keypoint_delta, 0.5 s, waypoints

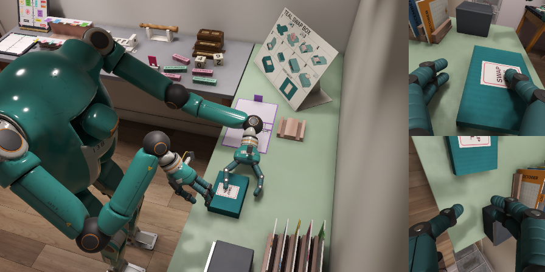R -58 863 552, 44 88 -18, 82 -47 -32, 39, tips 0 -29 146, 12 28 147, -12 28 147. L 74 943 644, -24 35 -91, -97 -8 22, 85, tips 0 51 146, 12 -50 147, -12 -51 147. Base. Camera 989, -4 73 69, 100 5 0

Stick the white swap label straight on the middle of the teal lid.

R499500500498502501505496499t500500500i500500500m500501500 L493510502494500502502500498t500501500i500500500m500500500 B500500500
